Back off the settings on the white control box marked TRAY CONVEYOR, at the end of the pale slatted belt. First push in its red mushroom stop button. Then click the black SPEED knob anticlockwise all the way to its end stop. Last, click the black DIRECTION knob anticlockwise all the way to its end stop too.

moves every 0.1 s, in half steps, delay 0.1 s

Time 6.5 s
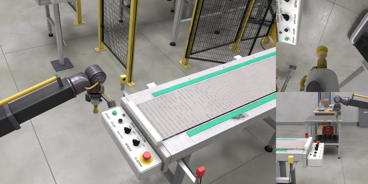C541 R479712459500600500460500408040e458669446

R599546500500460500500
R598548501500460500500
R598550501500460500500
R595554500500462500500
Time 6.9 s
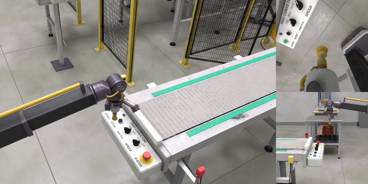C541 R497721459500600500484500401040e473675447

R593556501500462500500
R592562502500460500500
R581556499499464498500
R564546499501472497500
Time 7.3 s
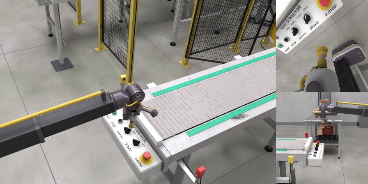C541 R515732459499600500511500401040e491685448

R538530501502482499500
R516514500
R502502499500498500500
hold
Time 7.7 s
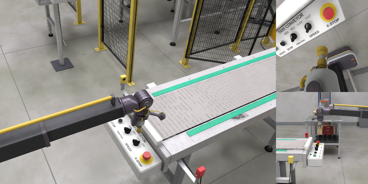C541 R522738459500600500522500402040e500691448

hold
R500500500
hold
R510516497
R523540489
R537566480
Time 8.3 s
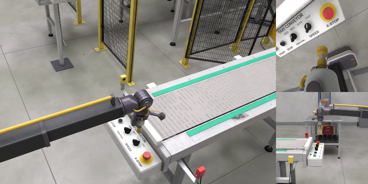C541 R523740459500600500521500402040e502694447

R542580477
R541586478
R534590483
R525584488
